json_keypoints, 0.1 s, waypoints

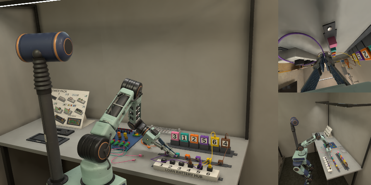R 553 -35 894, 14 -83 -54, 99 16 1, 5. Base. Camera -644 -840 1644, 74 63 -26, 64 -77 -6
{"arm": {"points": [536.4, 64.0, 958.5, 541.3, -37.5, 893.5, 565.6, -33.5, 893.7]}, "base": [0.0, 0.0, 0.000]}

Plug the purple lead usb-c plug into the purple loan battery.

{"arm": {"points": [538.0, 65.9, 981.0, 544.7, -35.8, 916.9, 564.7, -32.6, 917.0]}, "base": [-0.1, -0.1, 0.000]}
